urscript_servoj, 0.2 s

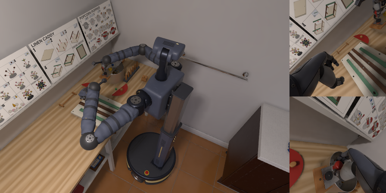R joints 90 11 -95 78 48 -94 98, 651 -53 1036, 8 -9 -99, 85 -52 11, 12, tips 15 34 123, 24 61 125, 6 62 125, -10 43 56, -22 42 51. L joints 88 87 -70 138 74 -79 53, 410 315 1124, 0 -1 -100, -100 -3 0, 25, tips 15 -19 124, 15 -74 125, 6 -44 74, -10 -40 66, -21 -39 60. Torso joints 743. Base. Camera -334 761 2090, 36 -56 -75, -79 -60 7
servoj([1.5734, 0.1990, -1.6519, 1.3589, 0.8462, -1.6342, 1.7069]) # right
rq_move(223) # right
set_thumb([0.015, 0.034, 0.123]) # right
set_index([0.024, 0.061, 0.125]) # right
set_middle([0.006, 0.062, 0.125]) # right
set_ring([-0.010, 0.043, 0.056]) # right
set_little([-0.022, 0.042, 0.051]) # right
servoj([1.5371, 1.5258, -1.2198, 2.4088, 1.2960, -1.3832, 0.9322]) # left
rq_move(189) # left
set_thumb([0.015, -0.019, 0.124]) # left
set_index([0.015, -0.074, 0.125]) # left
set_middle([0.006, -0.044, 0.074]) # left
set_ring([-0.010, -0.040, 0.066]) # left
set_little([-0.021, -0.039, 0.060]) # left
set_torso([0.743])
set_base([0.000, 0.000, 0.0000])

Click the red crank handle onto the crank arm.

servoj([1.5728, 0.1498, -1.6842, 1.3083, 0.8289, -1.6682, 1.6869]) # right
rq_move(255) # right
set_thumb([0.018, 0.056, 0.115]) # right
set_index([0.021, 0.048, 0.120]) # right
set_middle([0.006, 0.051, 0.120]) # right
set_ring([-0.011, 0.042, 0.056]) # right
set_little([-0.022, 0.042, 0.050]) # right
servoj([1.5368, 1.5230, -1.2201, 2.4076, 1.2954, -1.3841, 0.9333]) # left
set_base([0.000, 0.000, 0.0004])
